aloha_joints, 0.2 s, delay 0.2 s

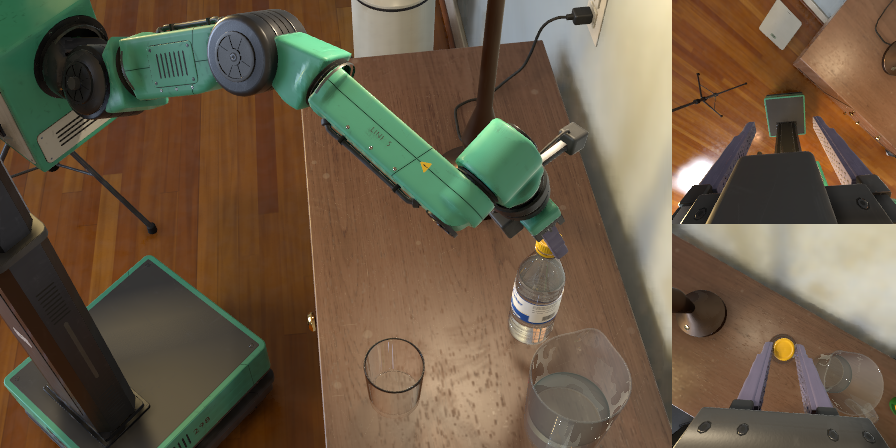R joints 145 51 96 52 57 71 -81, 289 -738 222, 40 -14 -91, -34 -94 0, 30. L joints 150 5 -105 69 148 -105 63, 391 -17 422, 0 0 -100, 0 -100 0, 80. Torso joints 721. Camera -325 -984 1098, 43 43 -80, 65 -76 -6
[2.611, 0.092, -1.837, 1.206, 2.588, -1.827, 1.107, 1.00, 2.537, 0.899, 1.677, 0.909, 0.988, 1.236, -1.417, 0.38, 0.721]

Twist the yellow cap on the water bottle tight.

[2.609, 0.086, -1.837, 1.199, 2.587, -1.829, 1.106, 1.00, 2.519, 0.857, 1.688, 0.983, 0.998, 1.174, -1.353, 0.00, 0.721]
